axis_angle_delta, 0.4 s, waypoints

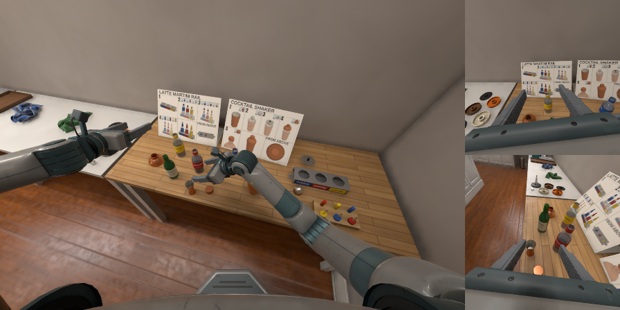R 555 140 978, 35 68 -64, 90 -44 2, 88. L 614 362 1177, 91 -13 -39, -11 -99 6, 86. Base. Head 0 49. Camera 132 3 1569, 66 0 -75, 0 -100 0

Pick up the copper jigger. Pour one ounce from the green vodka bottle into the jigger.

right position: -1.1 4.5 -8.6; rotation: -0.83 0.55 0.08 8.1; gripper: 8.5
left position: -0.5 -1.3 -11.3; rotation: 0.60 -0.23 -0.77 2.5
base: 0.0 0.0 0.0
